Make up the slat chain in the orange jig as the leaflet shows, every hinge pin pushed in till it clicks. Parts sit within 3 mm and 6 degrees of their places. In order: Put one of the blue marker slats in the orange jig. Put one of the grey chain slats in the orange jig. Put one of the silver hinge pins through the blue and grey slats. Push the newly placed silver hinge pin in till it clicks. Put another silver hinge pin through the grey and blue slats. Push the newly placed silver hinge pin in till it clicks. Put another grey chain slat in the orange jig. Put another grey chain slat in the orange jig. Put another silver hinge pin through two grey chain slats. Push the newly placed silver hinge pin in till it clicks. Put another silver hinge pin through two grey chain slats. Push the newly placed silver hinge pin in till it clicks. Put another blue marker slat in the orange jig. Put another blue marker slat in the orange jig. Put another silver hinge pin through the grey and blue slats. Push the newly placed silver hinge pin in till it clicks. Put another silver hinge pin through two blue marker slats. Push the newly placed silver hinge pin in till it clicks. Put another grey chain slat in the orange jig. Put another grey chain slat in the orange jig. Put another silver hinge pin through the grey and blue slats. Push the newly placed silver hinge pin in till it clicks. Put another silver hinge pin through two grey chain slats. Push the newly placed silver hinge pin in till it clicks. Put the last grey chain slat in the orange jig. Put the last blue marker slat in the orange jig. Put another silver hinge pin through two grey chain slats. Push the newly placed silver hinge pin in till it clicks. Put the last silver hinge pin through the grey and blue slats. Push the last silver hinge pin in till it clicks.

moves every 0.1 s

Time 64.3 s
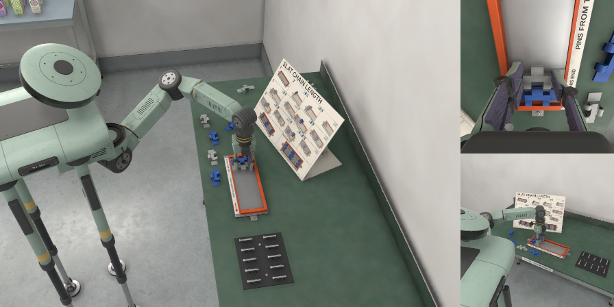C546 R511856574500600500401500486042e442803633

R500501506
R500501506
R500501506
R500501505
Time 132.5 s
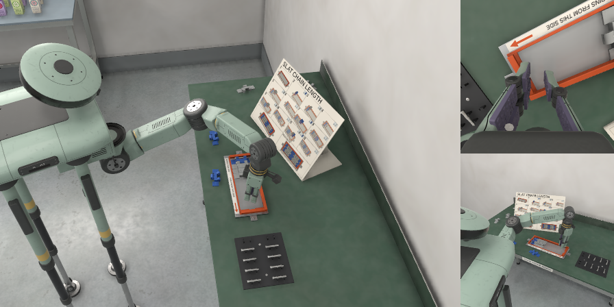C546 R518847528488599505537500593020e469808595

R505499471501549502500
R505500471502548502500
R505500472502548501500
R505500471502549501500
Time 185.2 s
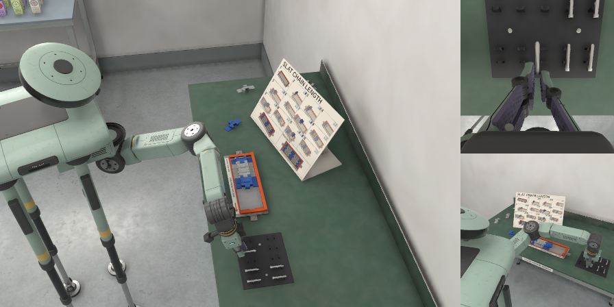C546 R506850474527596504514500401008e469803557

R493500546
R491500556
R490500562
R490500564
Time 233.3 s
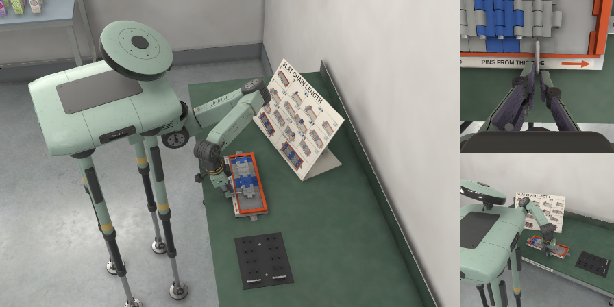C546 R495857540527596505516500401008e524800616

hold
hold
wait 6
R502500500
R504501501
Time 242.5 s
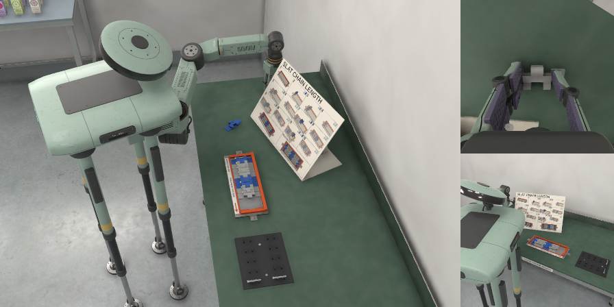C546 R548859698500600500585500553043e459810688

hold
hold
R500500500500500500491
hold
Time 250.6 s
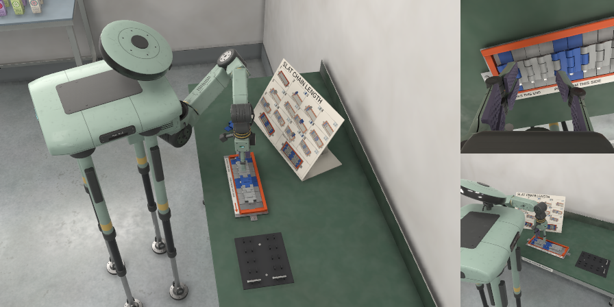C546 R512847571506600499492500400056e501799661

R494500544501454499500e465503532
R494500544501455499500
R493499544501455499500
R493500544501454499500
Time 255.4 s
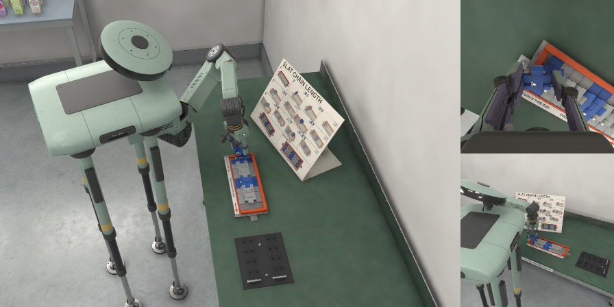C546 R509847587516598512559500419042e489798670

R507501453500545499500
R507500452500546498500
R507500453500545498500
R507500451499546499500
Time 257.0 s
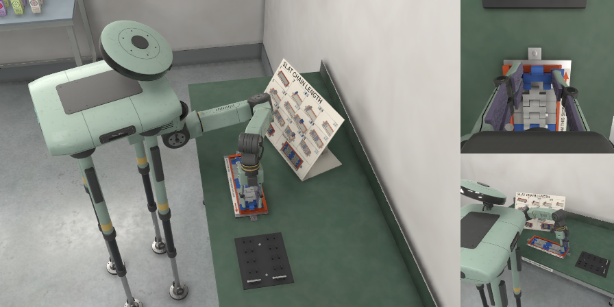C546 R517851524504596474401500486042e529824623

R501509500500500500500
hold
R500501501
hold
hold
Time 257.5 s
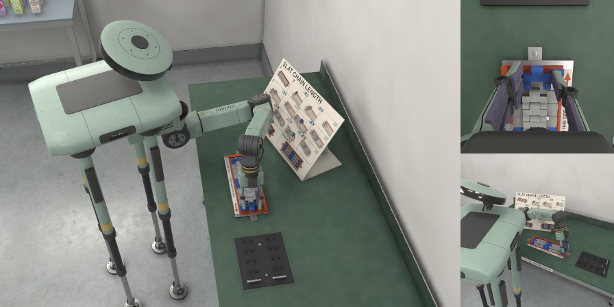C546 R517853524504596474401500486042e529825624

hold
R502500500
R504500501
R504501502
R501501503
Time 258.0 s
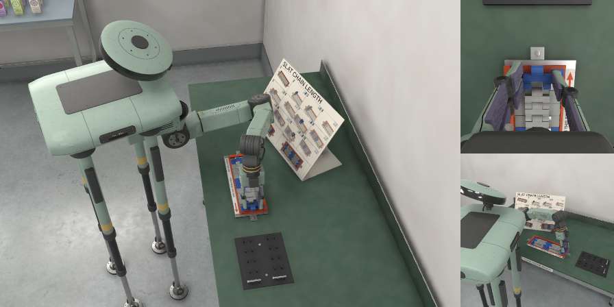C546 R518853525504596474401500486042e529826624

R500500504
R499500505
R499500505
R499500505
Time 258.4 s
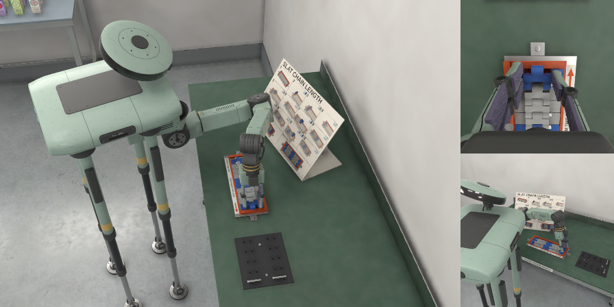C546 R518853527504596474401500486042e529826626

R499501504
R499503504
R500504502
R500504501
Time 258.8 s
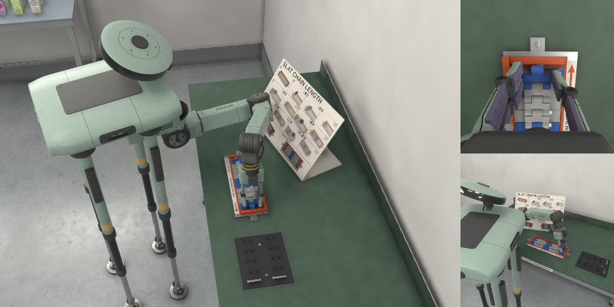C546 R518854528504596474401500486042e528827628

hold
R500502501
R500502501
R500502500
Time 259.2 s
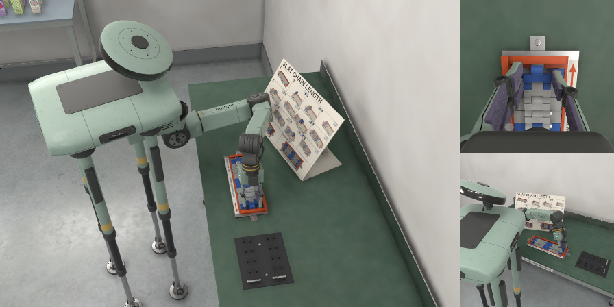C546 R518855528504596474401500486042e528828628

hold
hold
R500501500500500500510
R500501500500500500508
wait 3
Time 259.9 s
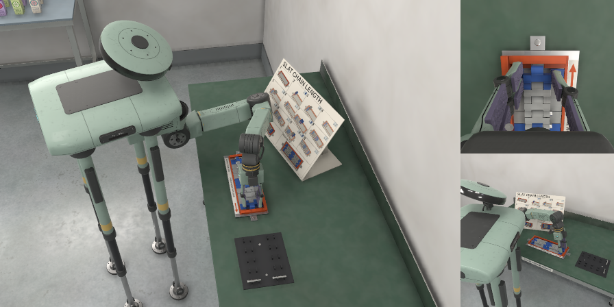C546 R518855528504597474401500486042e528828628

hold
R500500500
hold
R500493500
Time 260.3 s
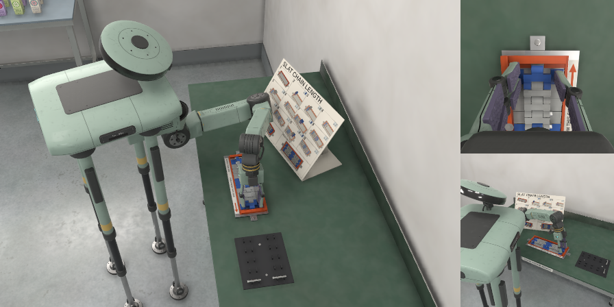C546 R518855528504597474401500486050e528828628

R500481500
R500477496500498500470
R501483490500494500500
R504492478500487500500
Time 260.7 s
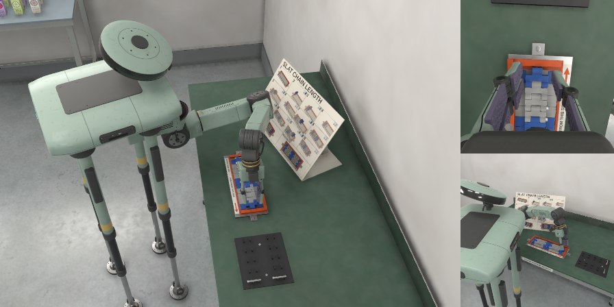C546 R518848526505597475402500479039e528822625

R507497464500479500500
R508499453500473499500
R509500447499469499500
R510499443499466499500e496480441
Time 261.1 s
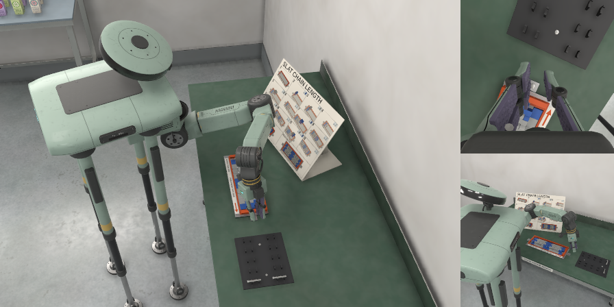C546 R522847505515597479419500442020e529812607

R510500443499466499500
R510500442499466499500
R510500442499466499500
R510500443499465499500
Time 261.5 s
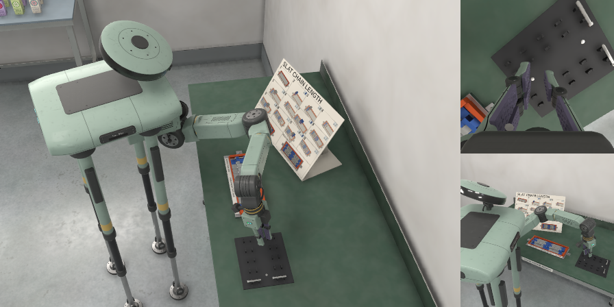C546 R526847480524597489457501410020e523806578

R510500444499466499500
R509502445499468499500
R508505450499471498500
R507510460499476498500
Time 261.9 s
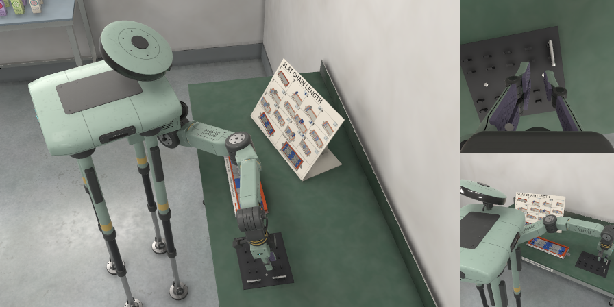C546 R529848458527596501501501400020e508807549

R505515473499483498500
R503518484500490499500
R502517492
R501513498499499499500
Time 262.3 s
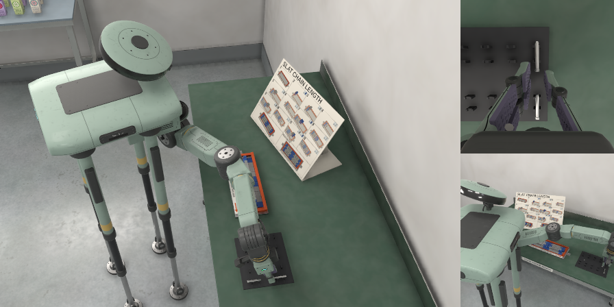C546 R530855452527596504514501401020e498812537

R501506500
hold
hold
R500501500
R500502500
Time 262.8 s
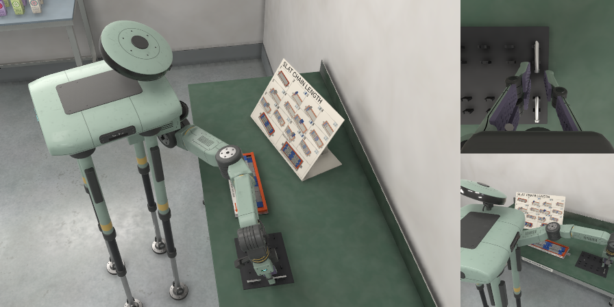C546 R531856452528596504514500401020e499813538

R500504500
R501506500
hold
hold
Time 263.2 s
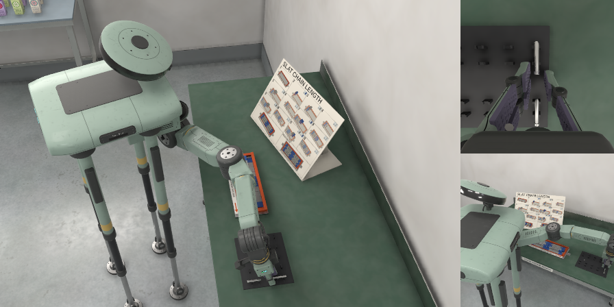C546 R531858452528596504514500401020e500813538

R499499500500500500496
hold
R500500500
R500501500500500500484
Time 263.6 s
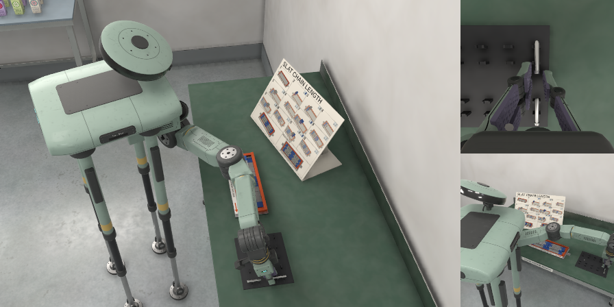C546 R531858452528596504514500401016e500813538

hold
hold
hold
hold
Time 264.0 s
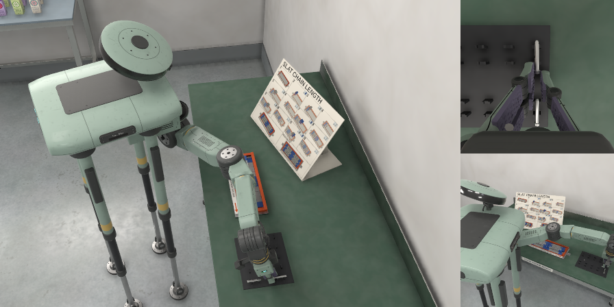C546 R531858452528596504514500401008e500813538

hold
hold
hold
R500485500
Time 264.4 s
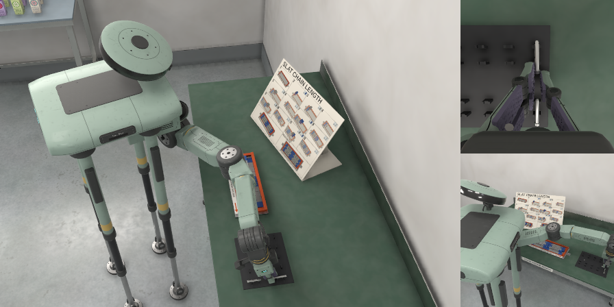C546 R531858452528596504514500401008e500813538

R500473501
R497478507
R493492515
R488500530
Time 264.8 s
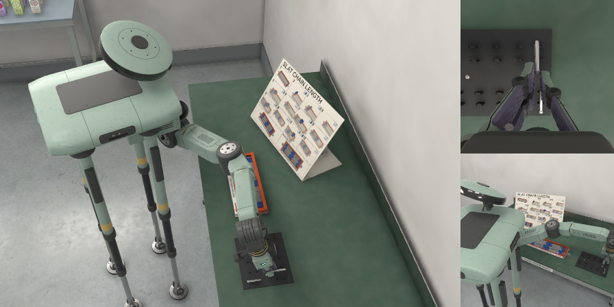C546 R530850454528596503514499401008e501809541

R482500543
R478499555
R475500559e531493553
R474500561
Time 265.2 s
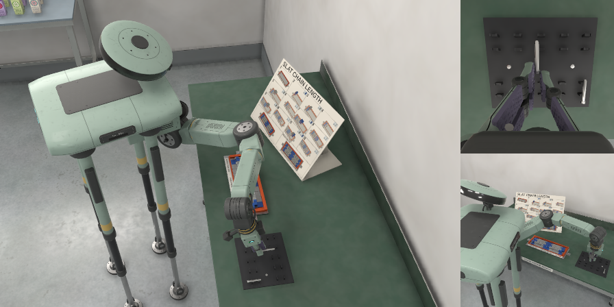C546 R521850477529596502514498401008e516804564

R473500562
R473500563502500502500
R473500564
R474500562
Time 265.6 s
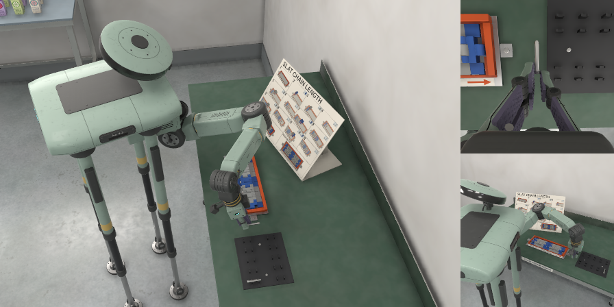C546 R509850503528596503513499401008e523801586

R474501562
R475501559e504501545
R478502552
R483504539
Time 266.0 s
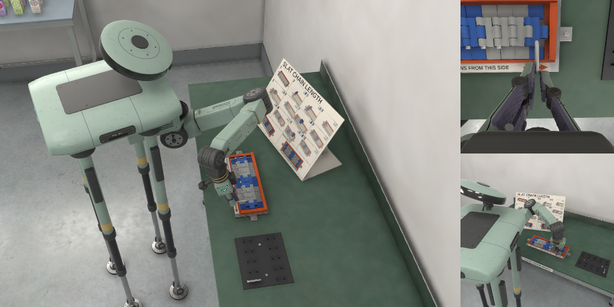C546 R499851528528596503513499401008e525801605

R489506524
R495510511
R498514503
R500514500
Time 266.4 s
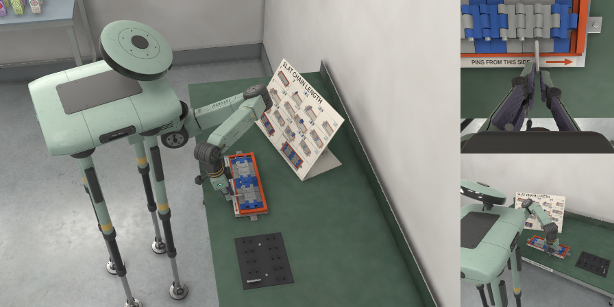C546 R496855535527596504514500401008e525803610

R500509499
R500505500
hold
hold
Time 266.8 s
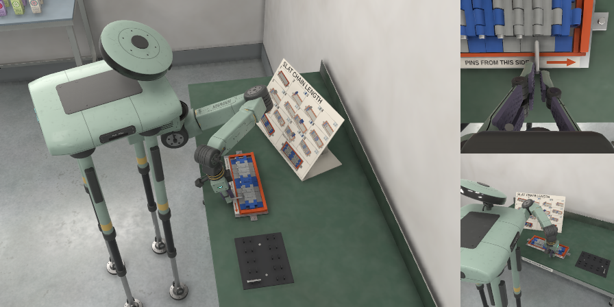C546 R496857535527596504514500401008e526804610

hold
R501499500
R503499500500501500500
R504500500
R505500500
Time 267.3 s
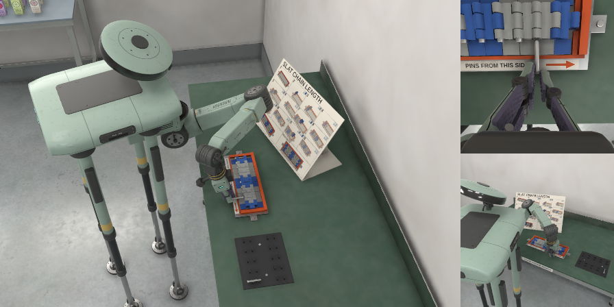C546 R497857535527596504513500401008e526804610

R505500501
R505500501
R506500501500500499500
R506500501
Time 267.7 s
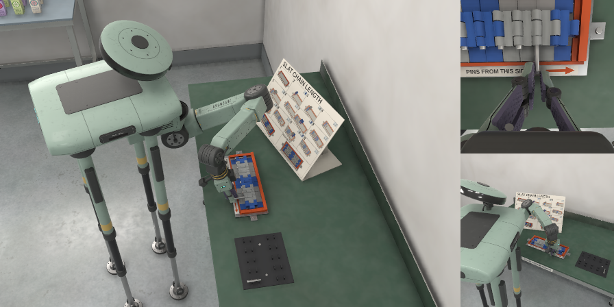C546 R500857535528596504513500401008e526804612

R505500501
R505500501
R506500501
R506500501
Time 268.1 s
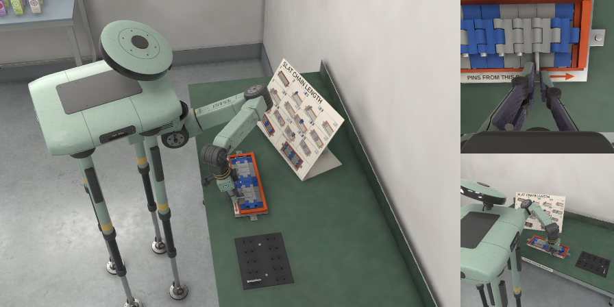C546 R502857535527596504513500401008e526805613

R504500501
R503500500
R502500500
hold
hold
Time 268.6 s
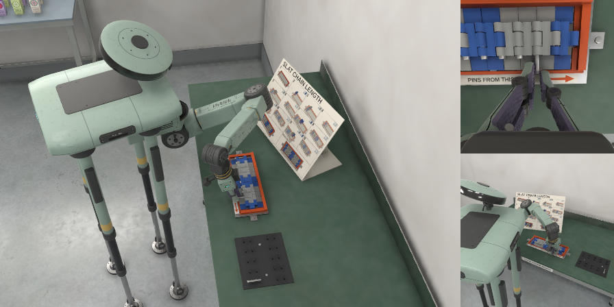C546 R503857535527596504513500401008e526805614

R501500500500500500510
R501500500500500500506
hold
hold
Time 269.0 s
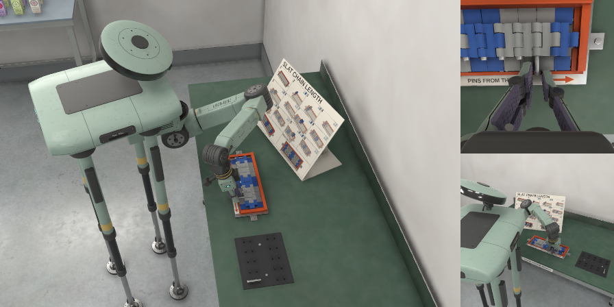C546 R503857535527596504513500401014e526805614

R495500499499500503500
R486500498498499511500
R485499495498499517500
R494498490498499519500
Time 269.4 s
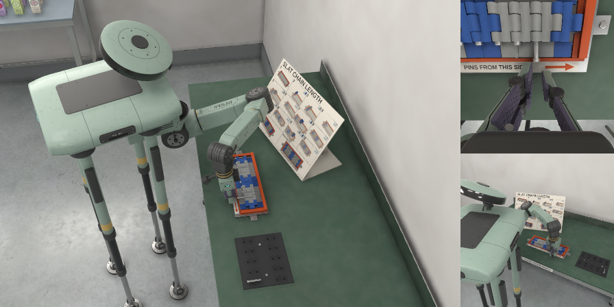C546 R499857534514599502514500401014e527809615

R503498489498499515500e503511504
R508499495499500508500e498497507
R511499500e497494508
R515500502e498498508
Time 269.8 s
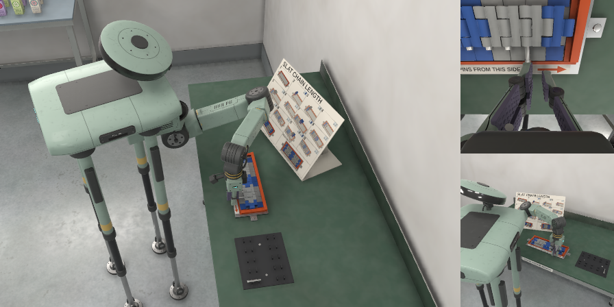C546 R501856532499600500514500401014e528811617

R516500502e499500507
R515500503e500502506
R512501502
R508501501
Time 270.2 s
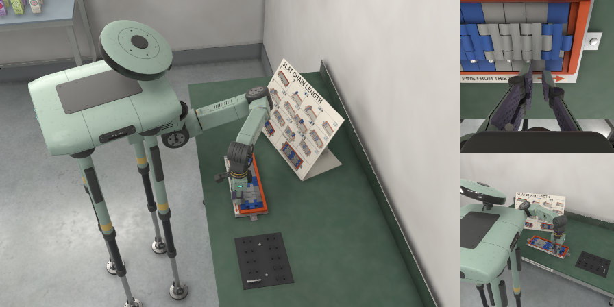C546 R505856532498600500514500401014e527812619

hold
hold
R504501501
R502500501
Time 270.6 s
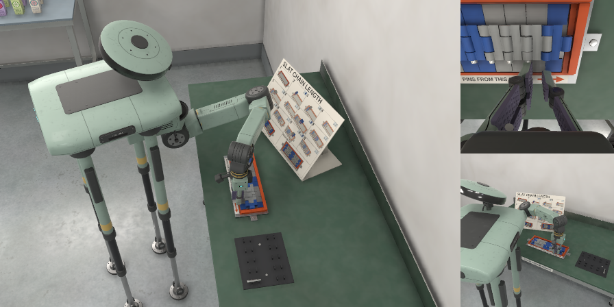C546 R505856532499600500514500401014e527812619

R498498500
R496490496500500498500
R496479489500500498500
R499476477500500497506
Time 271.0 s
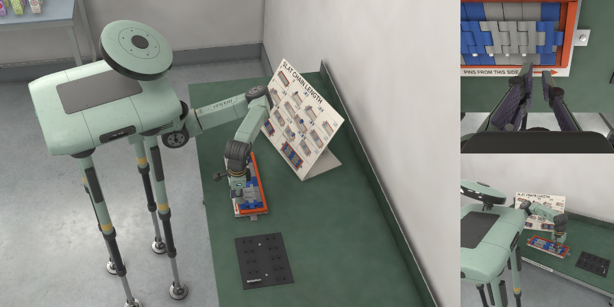C546 R504850529501600500515500401014e527808616

R502484463501500496500
R504492450501500495500
R504498442501500494500
R504500439500500494500
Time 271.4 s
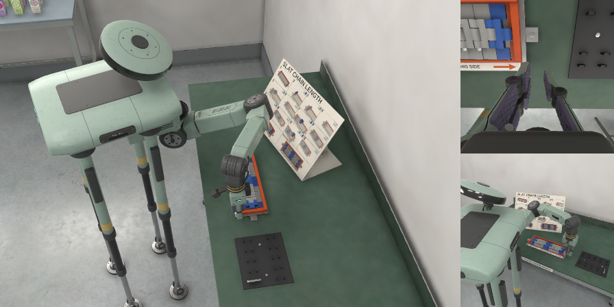C546 R506847507508600502514501401020e525802595

R504500438500500494500
R505500438500500493500
R504500438500500493500
R504501437500501493500
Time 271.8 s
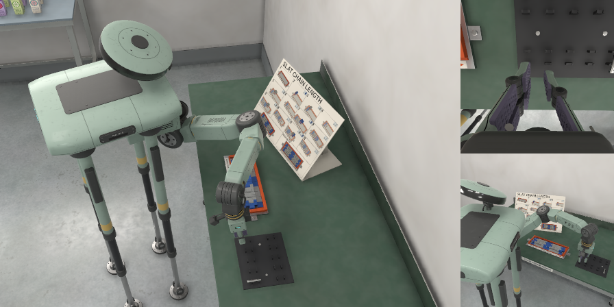C546 R508847481516599504515501401020e517800569

R505501436500501493500
R505503439499500493500
R504506445499500494500
R503510455500501495500
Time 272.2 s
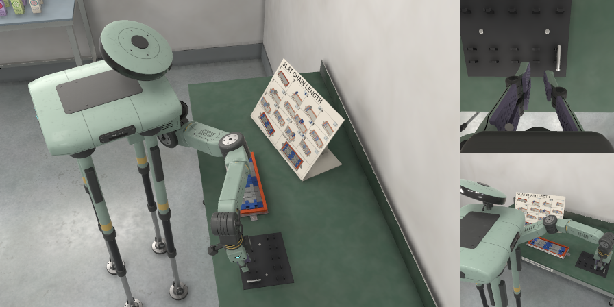C546 R509848456524597505515501401020e502804545

R502516467500501496500
R502519482499500497500
R502517493
R501512498
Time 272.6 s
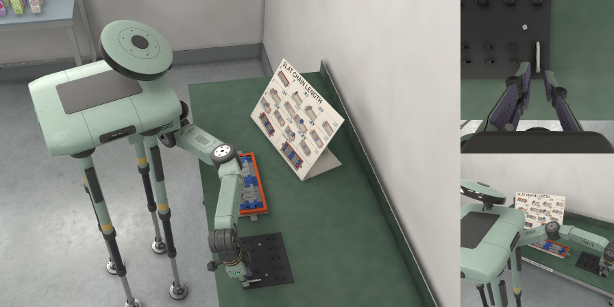C546 R510855449527596504514501401020e495809536

R500506499
hold
hold
R501503500
R501505500500500500497
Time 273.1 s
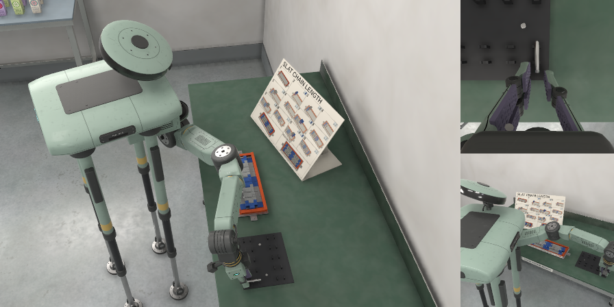C546 R510856449527596504514500401020e496809536

R501505500
hold
hold
R500500500500500500483
